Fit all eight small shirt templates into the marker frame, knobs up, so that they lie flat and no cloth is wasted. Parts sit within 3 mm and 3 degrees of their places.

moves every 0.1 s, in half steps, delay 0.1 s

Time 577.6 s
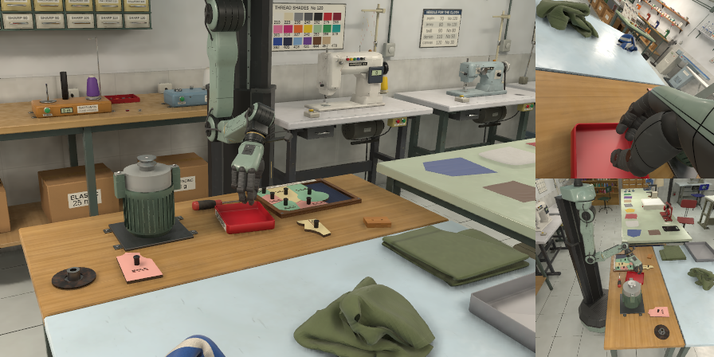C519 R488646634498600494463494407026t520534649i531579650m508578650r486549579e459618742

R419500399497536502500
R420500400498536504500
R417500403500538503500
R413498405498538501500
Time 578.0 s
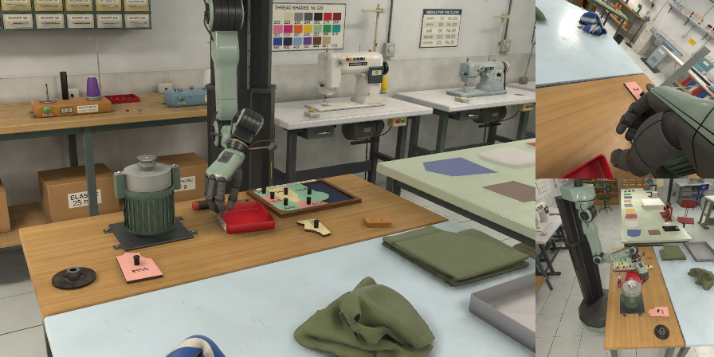C519 R470646613496600495440494421026t520534649i531579650m508578650r486549579e466618724

R412498406498538501500
R409496409497538502500
R407494413498538504500
R405494417500538503500
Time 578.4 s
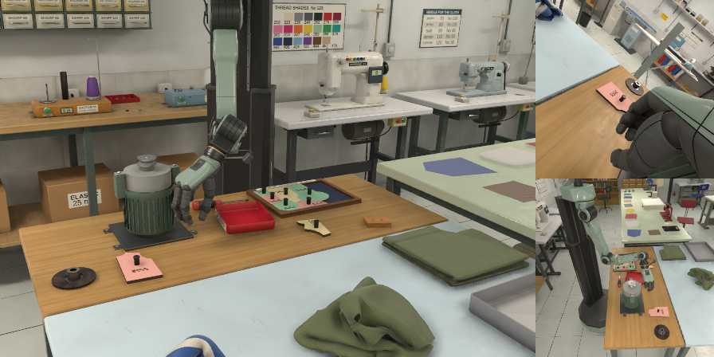C519 R450645593495600496420494441026t520534649i531579650m508578650r486549579e467614702

R403494418498538501500
R404494423498538501500
R410492430498534501500
R423492443498528501500
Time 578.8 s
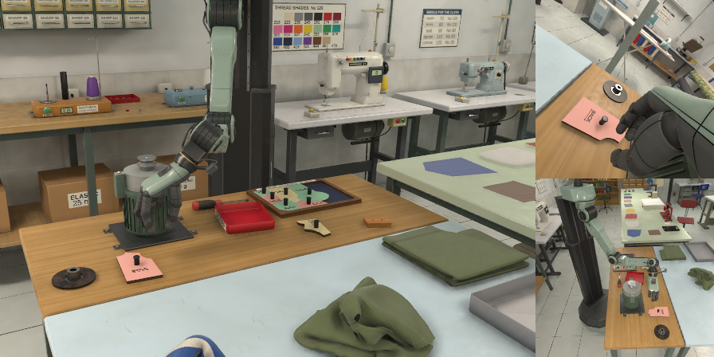C519 R430644576494600498406494466026t520534649i531579650m508578650r486549579e463603679

R442494459498522501500
R465496474498514501500
R483498488
R496500498500502503500
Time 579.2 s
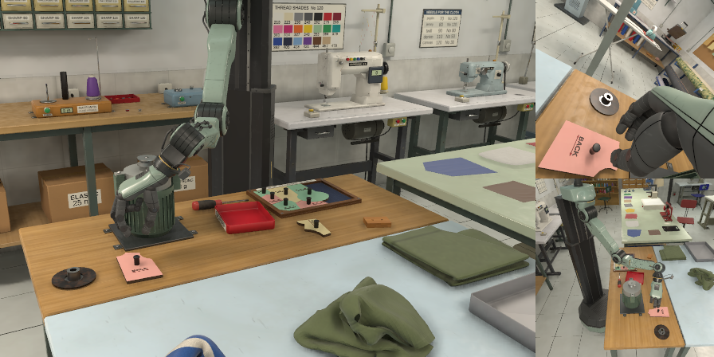C519 R419643568494600499402494479026t520534649i531579650m508578650r486549579e458593665

hold
hold
hold
R503512490
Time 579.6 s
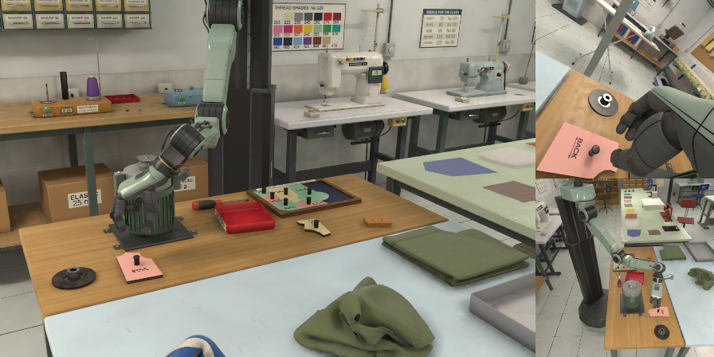C519 R418643568493600499402493480026t520534649i531579650m508578650r486549579e458593665

R505528484
R506544478
R506556478
R503556485
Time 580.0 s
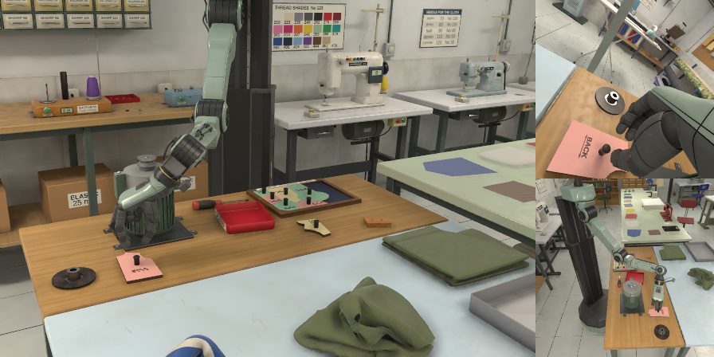C519 R419650564493600499402493480026t520534649i531579650m508578650r486549579e458590662

R501548494497500500500
R499534498
R500520500
R500508500
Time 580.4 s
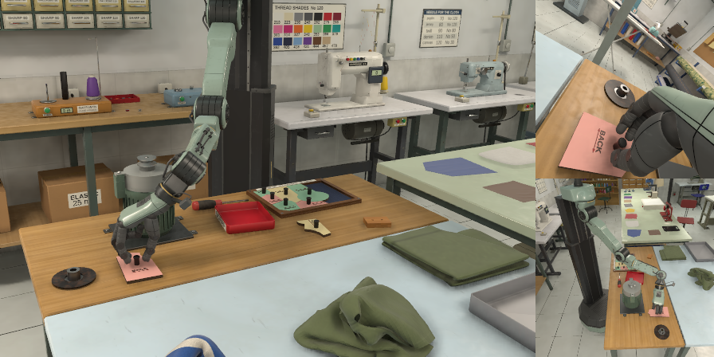C519 R420660563493600499402493480026t520534649i531579650m508578650r486549579e458586658

hold
hold
hold
Rt500505500i500495500m500496500
Rt500506500i500494500m500495500
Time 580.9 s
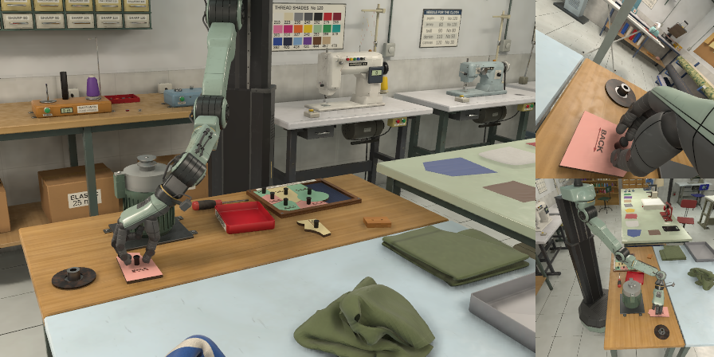C519 R420660563493600498402493480026t520534649i531578650m508578650r486549579e458586658

Rt499506500i500493500m500495500
Rt499506500i500493500m500495500
Rt500506500i500493500m500495500
Rt500506500i500493500m500494500
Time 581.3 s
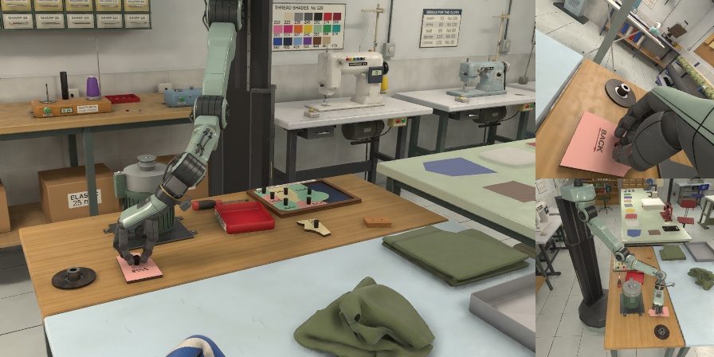C519 R420660563493600498402493480010t519541649i531570651m508571650r486549579e458586658

Rt500502499i500493499m500494499
Rt500505498i499497499m500498499
Rt501508497i499498498r501500497
hold
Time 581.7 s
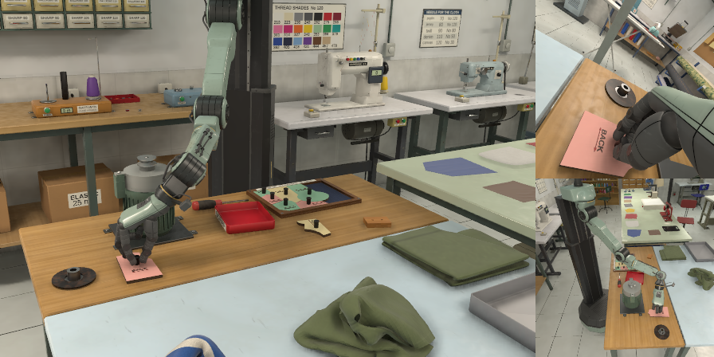C519 R420660563493600498402493480006t519542649i531566651m509568650r486549579e458586658

Rt501507498m499498499r500500496
Ri499497499r500500497
Rt500505499r500500497
Rr500501497
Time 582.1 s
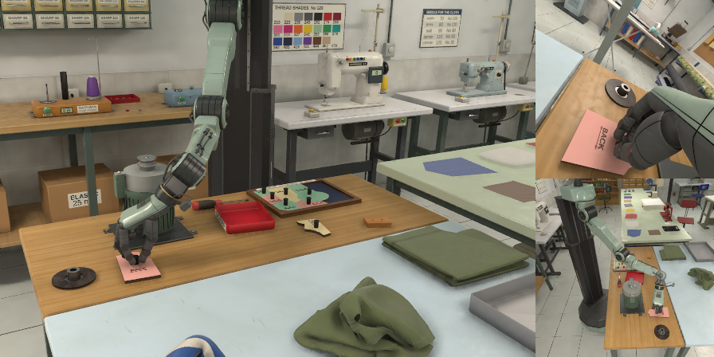C519 R420660563493600498402493480005t519544648i531567650m508569650r487549574e458586658

hold
R500492500
R500480500
R504462502500498500500
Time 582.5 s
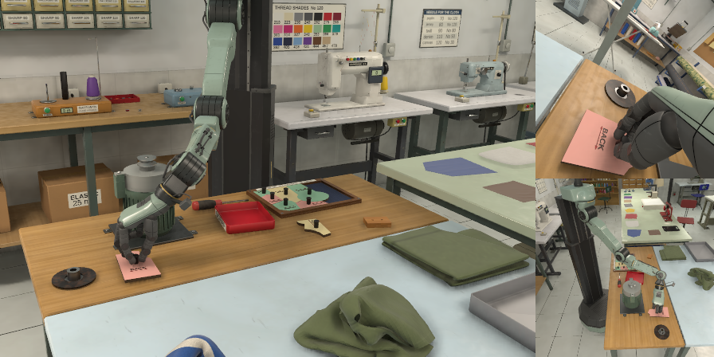C519 R420659563493600498402493480005t519544649i531567650m508569650r487550572e458586658

R509444508500494500500
R515440513500490500500
R530460525502482499500
R543480535502474499500
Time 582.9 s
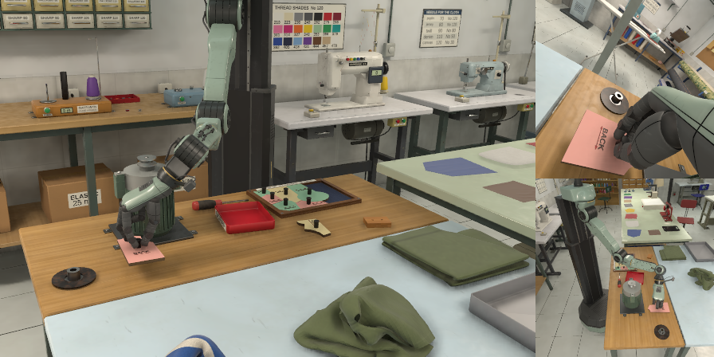C519 R422648565493600498404493474005t519544649i531567650m508569650r487550572e459591663

R546490540500470500500
R549490543500468500500
R559494553500464500500
R569500560500458500500
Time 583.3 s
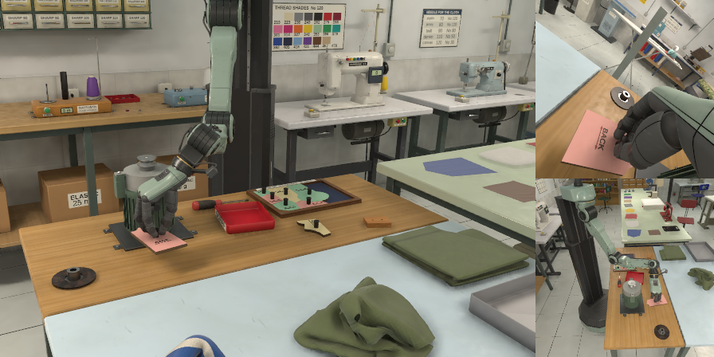C519 R433645574494600496412493452005t519544649i531567650m508569650r487550572e462603678

R578504568502450499500
R586502575502444499500
R591502581500442500500
R595502583500440500500
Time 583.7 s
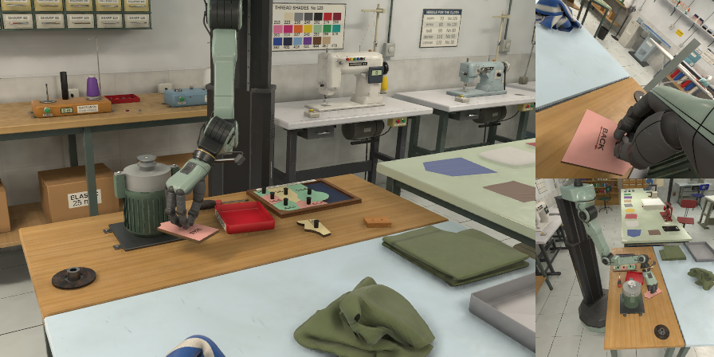C519 R451645590495600494437493423005t519544649i531567650m508569650r487550572e465613699

R595502583502440499500
R597502582502440499500
R597504582502440499500
R595504583503440498500
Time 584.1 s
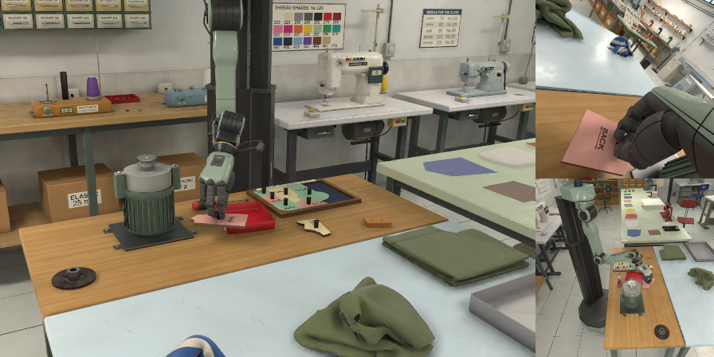C519 R472645608497600493478492403005t519544649i531567650m508569650r487550572e465618721

R595502583502440496500
R595502583502440496500
R594502584503440498500
R592502586502440499500
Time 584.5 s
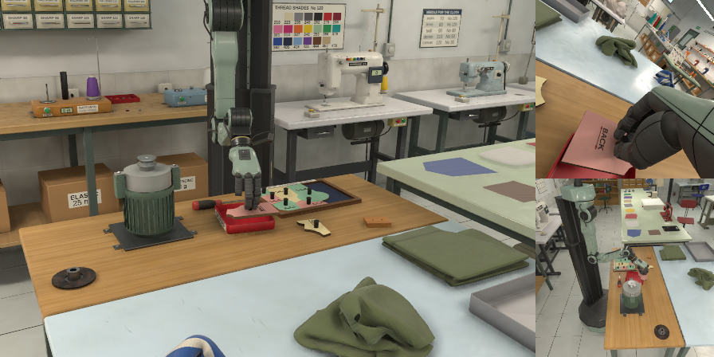C519 R493646627500600493523493403005t519544649i531567650m508569650r487550572e463618737

R590502587500442497500
R587502589502442496500
R585502593503440498500
R582502596503440498500
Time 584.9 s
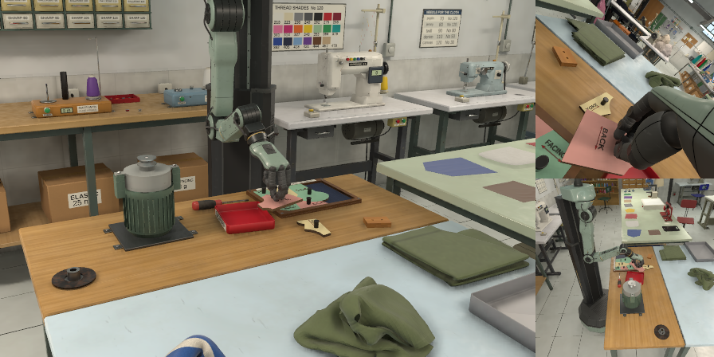C519 R512645646503600493562493422005t519544649i531567650m508569650r487550572e459618746

R577502599503442498500
R574500602503442498500
R571500604503442498500
R568502607504442499500
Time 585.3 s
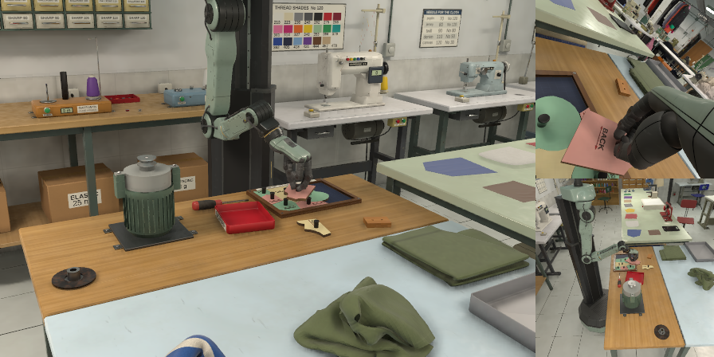C519 R529645668505600495590493457005t519544649i531567650m508569650r487550572e454617749

R565502609504442499500
R562502609503444498500
R560502610503444498500
R562502612504444499500
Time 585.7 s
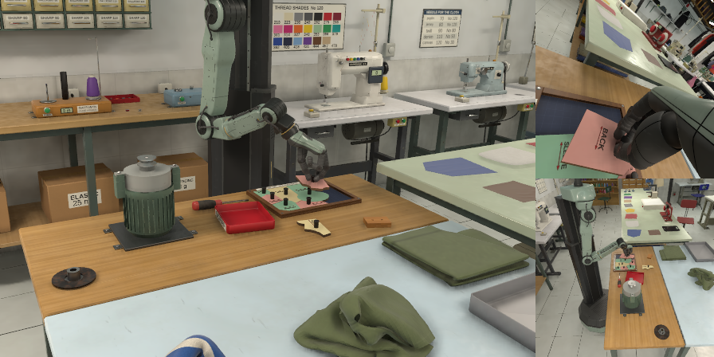C519 R543645692507600498600493498005t519544649i531567650m508569650r487550572e450617747

R554516595504452499500
R539542566504466499500
R522552538504480499500
R509542515
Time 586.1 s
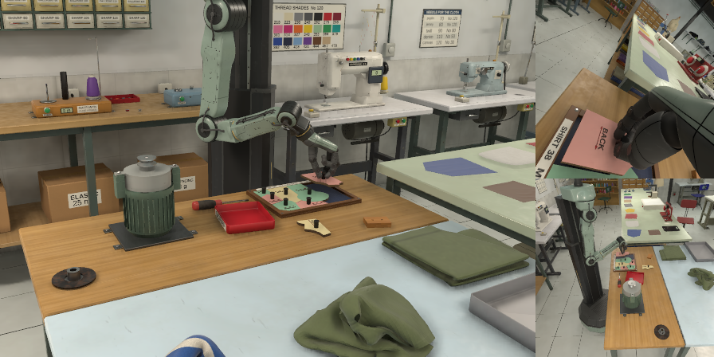C519 R552651711506600501595494529005t519544649i531567650m508569650r487550572e451617741

R501526502502498499500
hold
R502502499
hold
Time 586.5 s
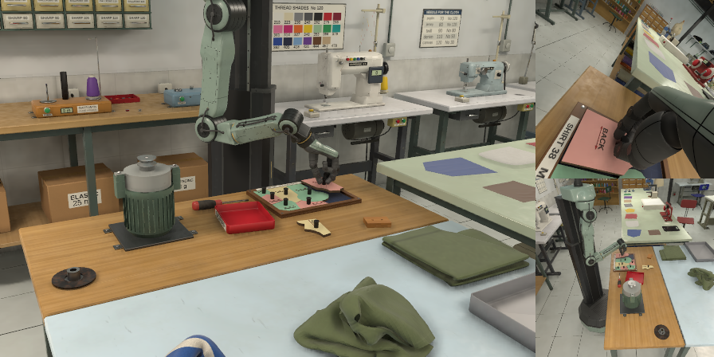C519 R553655711507600502595493531005t519544649i531567650m508569650r487550572e451617741

hold
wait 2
R498500501500502500500
R498502501
R500502500500502500500
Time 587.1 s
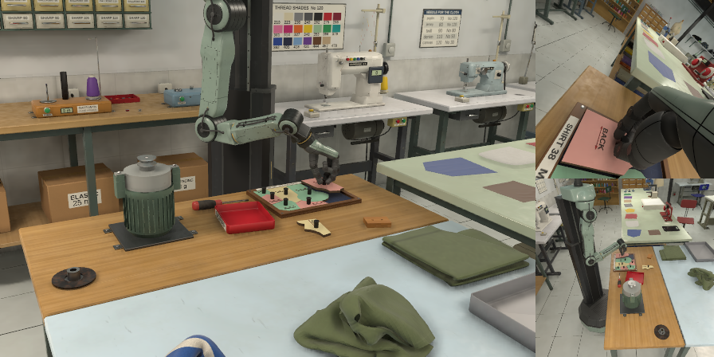C519 R553656711507600502595493530005t519544649i531567650m508569650r487550572e451617741

R500504500
R500506500
R500506500
R500506500
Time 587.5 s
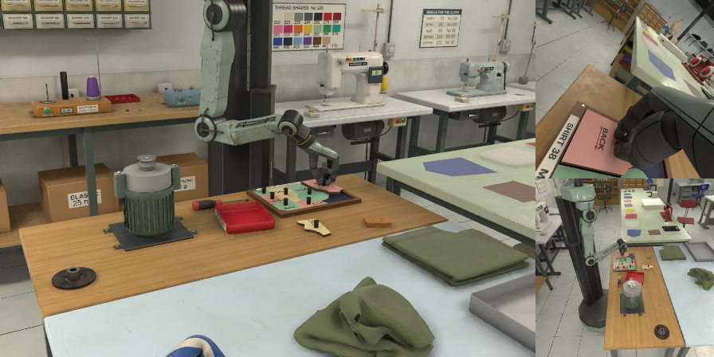C519 R553657711507600502595493530005t519544649i531567650m508569650r487550572e450617741

R500508500
R500508500
R498506501
R498504501
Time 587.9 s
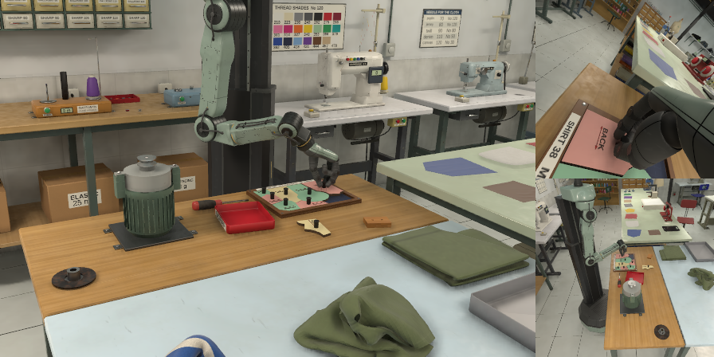C519 R553658711507600502595493530005t519544649i531567650m508569650r487550572e450617741

R500502503
hold
R498500501
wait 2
Rt500503499r500500499
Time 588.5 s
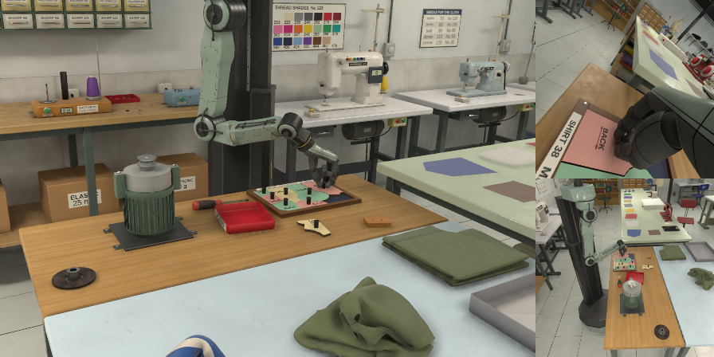C519 R553659712507600502595493530005t519544649i531567650m508569650r487550572e449617742

R498498501t500501500i500499500m500499500
Rt500499500i500501500m500501500r500500501
Rr500500501
Rt500499500i500501500m500501500
Rt500499500i500501500m500501500
Rt500497500i500503500m500503500
Rt501493500i500507500m500507499r500499502
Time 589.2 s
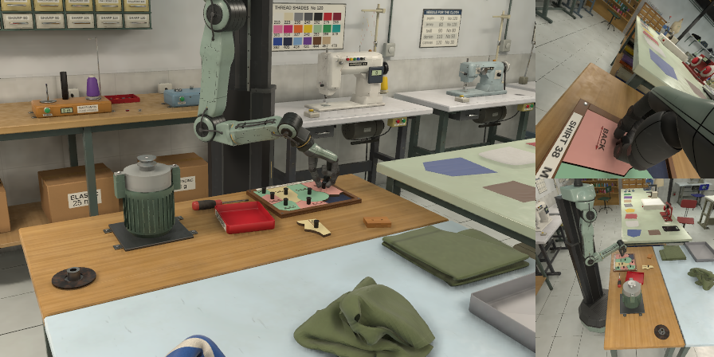C519 R553659712507600502595493530009t518543649i531568650m508572651r487550572e449617742

Rt501492500i500509500m500510499r500499505
R502498499m500506500r500499505
R502486499m501501500r500500504
R500468497r500500503
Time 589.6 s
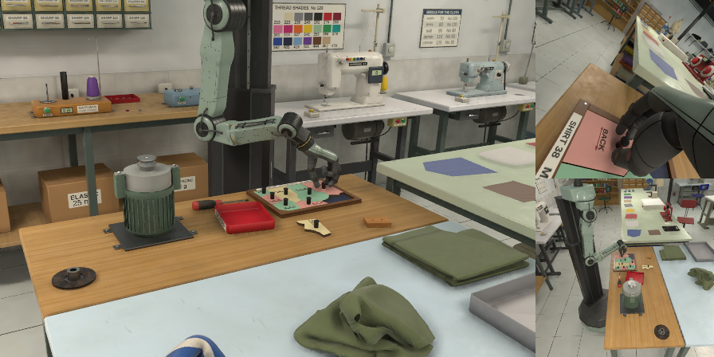C519 R553658712507600502595493530025t519535649i531577650m508581650r487549577e449617742

R498448481m500498500
R495436458m500499500
R491452426
R487478399
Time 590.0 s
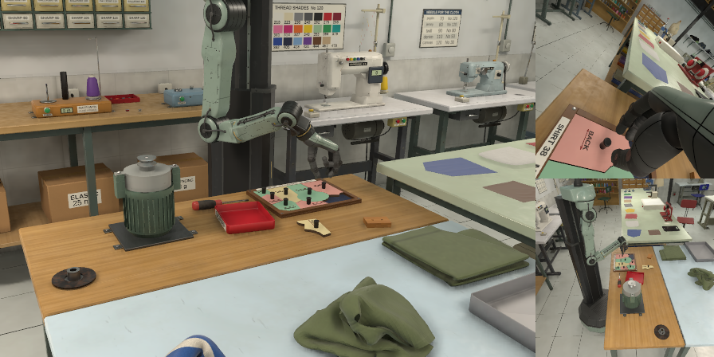C519 R552647705507600502595492530025t519534649i531578650m508579650r487549579e453618740

R487492383
R485496377
R485496377
R485496377
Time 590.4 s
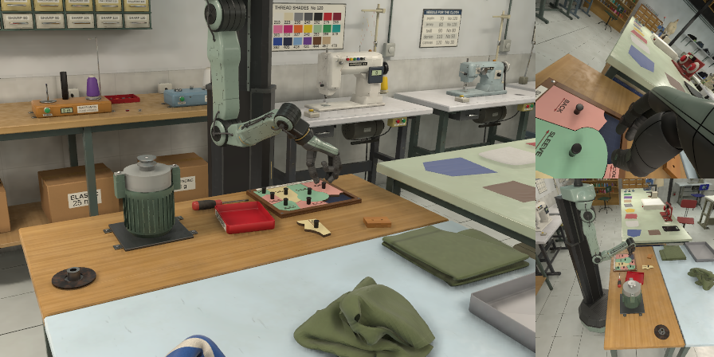C519 R549645680507600503595492530025t519534649i531578650m508579650r487549579e466619730

R484496375498502501500
R484496375
R484496378
R485496380
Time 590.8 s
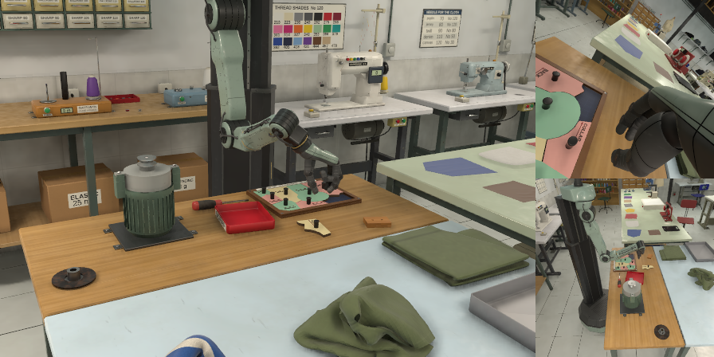C519 R546644653507600503595492529025t519534649i531578650m508579650r487549579e475616713

R486494384
R486494391
R490496412
R492498438
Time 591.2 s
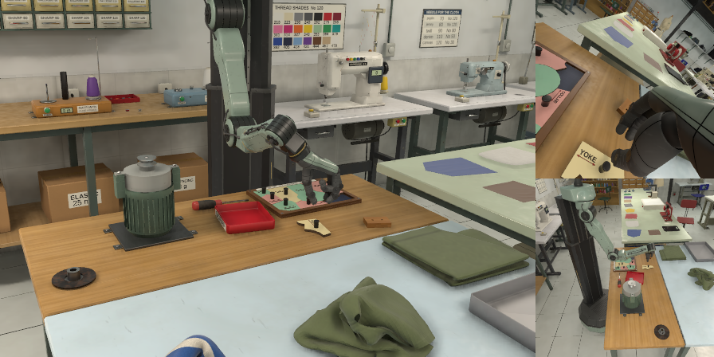C519 R542643629507600503595492529025t519534649i531578650m508579650r487549579e480609693

R496498465
hold
hold
hold
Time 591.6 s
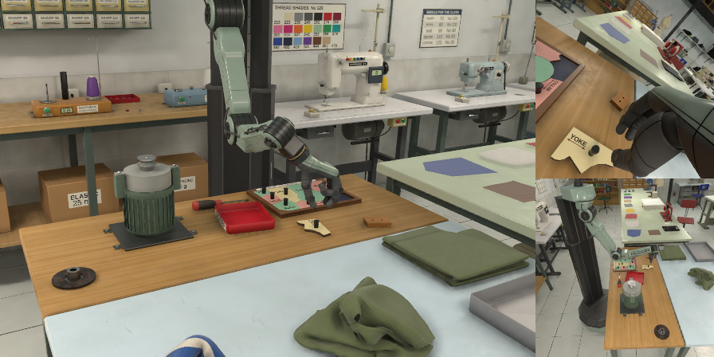C519 R542643622507600502595493529025t519534649i531578650m508579650r487549579e481606686

hold
R498514507
R495528516
R493544523
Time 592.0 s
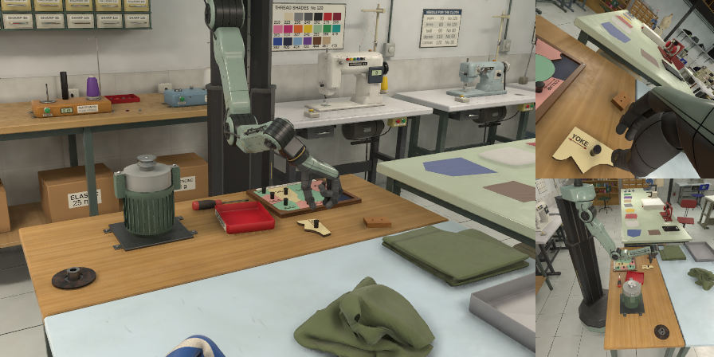C519 R541645623507600502595493529025t519534649i531578650m508579650r487549579e481606687

R493554523
R494558518
R498550507
R498536501
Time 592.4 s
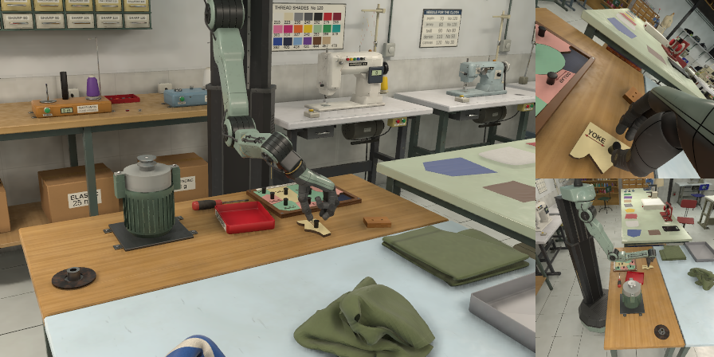C519 R540656628507600502595493529025t519534649i531578650m508579650r487549579e479609692

R500520500
R500508500
hold
hold
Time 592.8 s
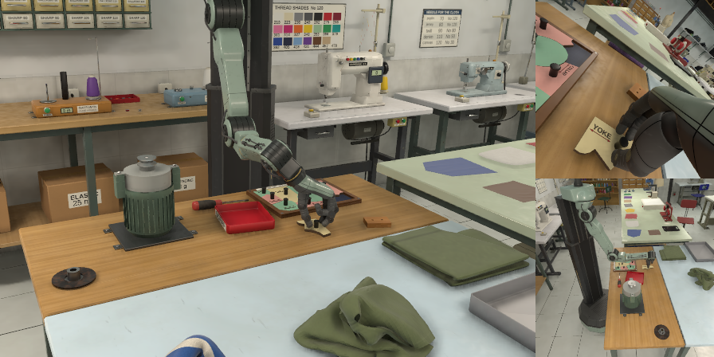C519 R540660628507600502595493529025t519534649i531578650m508579650r487549579e478609693

hold
Rt500504500i500496500m500496500
Rt500506500i500494500m500495500
Ri500494500m500495500
Rt500505500i500494500m500495500
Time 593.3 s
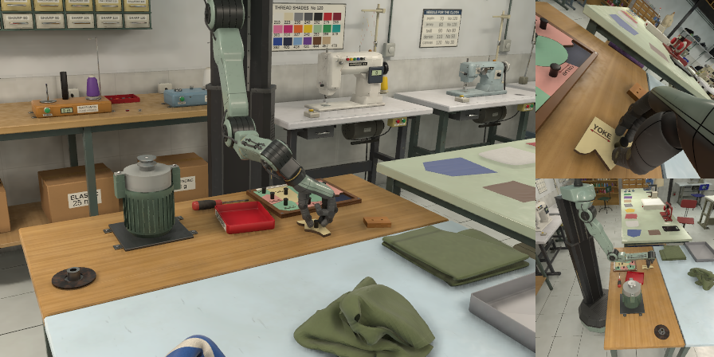C519 R540660628507600502595493529017t519539649i531574650m508575650r487549579e478609693

Rt500505500i500494500m500495500
Rt500505500i500494500m500495500
Rt500505500i500493500m500495500
Rt500502499i500498499m500499499
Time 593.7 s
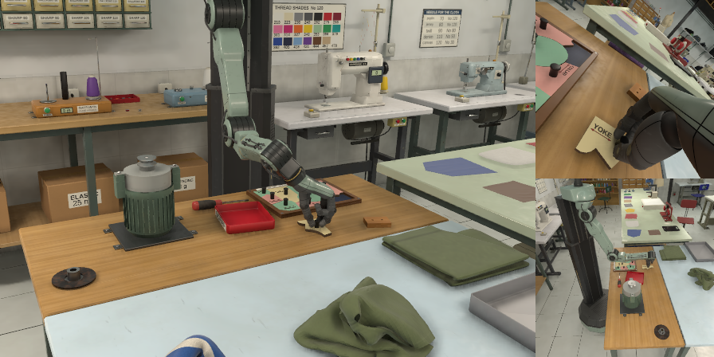C519 R540660628507600502595493529007t519543649i531568651m508569650r487549579e478609693

Rt501506498i499497498m500498498r500500498
Rr500500496
Rt501507498i499497499m500497499
Ri499496499r500500497
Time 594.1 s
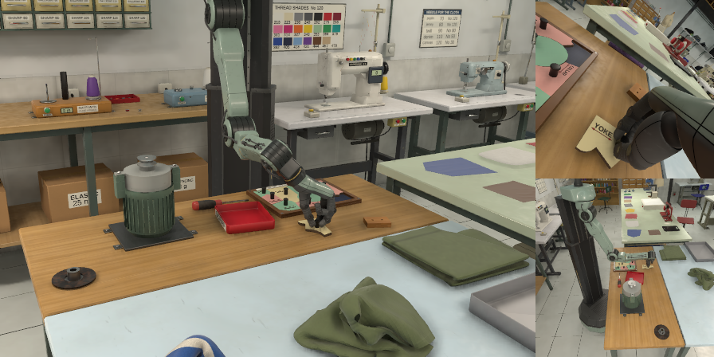C519 R540660628507600502595493529005t520544649i531567650m508569649r487549577e478609693

Rr500500497
hold
Rr500501497
R500494500
